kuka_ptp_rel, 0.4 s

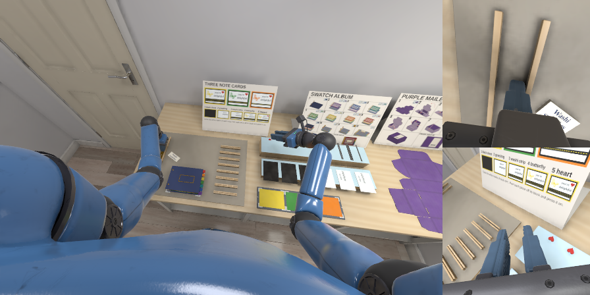R joints 11 17 92 49 -83 126, 630 -151 197, 46 67 -58, 78 -62 -10, 22. L joints 27 28 59 0 -88 -24, 541 456 19, 0 0 -100, 5 -100 0, 0. Torso joints 730. Base. Head 11 57. Camera 99 14 843, 53 11 -84, 20 -98 0

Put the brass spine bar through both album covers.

R: PTP_REL {A1 0.00, A2 0.06, A3 -0.13, A4 0.01, A5 0.03, A6 -0.04}
L: PTP_REL {A1 2.25, A2 -8.20, A3 12.81, A4 -0.02, A5 -4.61, A6 -2.27}
L: GRIP(0.3)
